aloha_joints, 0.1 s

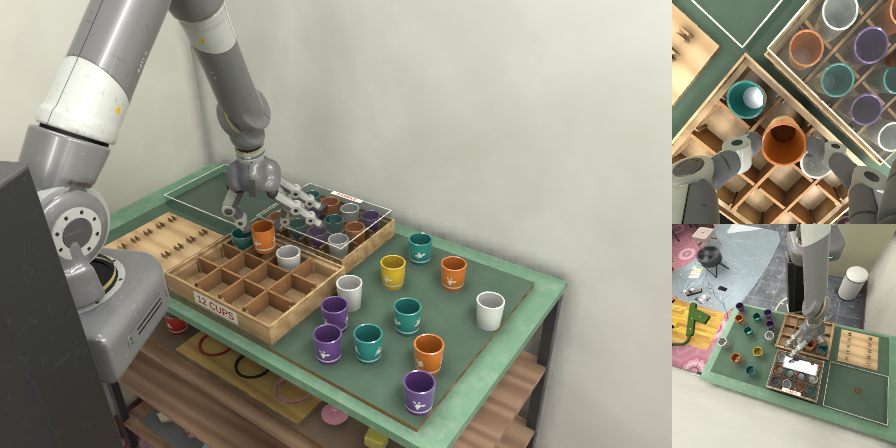R joints 23 36 13 116 -19 25 68, 566 -91 129, 14 2 -99, 25 -97 1, 47, tips 0 -37 176, 30 127 155, 0 34 178, -30 126 155. Torso joints 847. Base. Camera -530 -535 835, 83 21 -52, 22 -98 -5
[0.405, 0.621, 0.233, 2.028, -0.330, 0.445, 1.180, 0.31, 0.000, -0.037, 0.176, 0.030, 0.127, 0.155, 0.000, 0.034, 0.178, -0.030, 0.126, 0.155, 0.847, 0.000, 0.000, 0.000]

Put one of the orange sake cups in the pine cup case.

[0.400, 0.638, 0.226, 2.024, -0.329, 0.429, 1.185, 0.21, 0.000, -0.030, 0.174, 0.030, 0.128, 0.154, 0.000, 0.023, 0.175, -0.030, 0.126, 0.156, 0.847, 0.000, 0.000, 0.000]
